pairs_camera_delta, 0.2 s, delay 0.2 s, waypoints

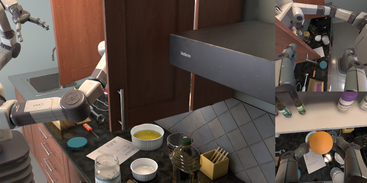R -11 -71 1605, 56 58 60, 51 33 -79, 43, tips 0 -31 145, 12 28 147, -12 30 147. L -532 -302 1577, 63 75 -19, -74 52 -42, 126, tips 0 75 145, 12 -74 147, -12 -74 147. Camera 1040, -1 -92 -38

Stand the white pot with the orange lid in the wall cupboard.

R: position x=+35 y=-16 z=+11 rotation rx=+0.2 ry=+0.8 rz=-0.2 grip=-15 thumb thumb_x=+0 thumb_y=+13 thumb_z=-3 index index_x=+0 index_y=-9 index_z=-3 middle middle_x=+0 middle_y=-11 middle_z=-3 | L: position x=+0 y=+0 z=+1
